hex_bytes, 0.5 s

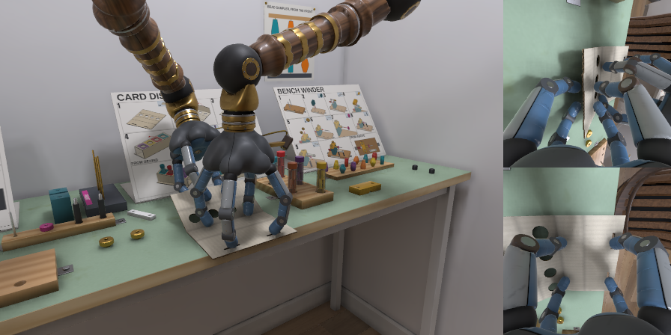R -28 260 580, -2 100 3, -23 3 -97, 111, tips 0 -64 179, 66 3 179, 3 66 179, -65 -3 180. L -94 241 686, 32 80 -51, 90 -43 -9, 43, tips 0 32 179, 31 1 179, 0 -31 178, -31 0 179. Base. Camera 283, -1 25 97, 100 2 0

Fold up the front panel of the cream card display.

7337357B47F081D81B7F38008547ED7F781B7F17F87B17EE8A48237D982C6C474286E86A7FFC738008008008008008008008008008008008008038007FE
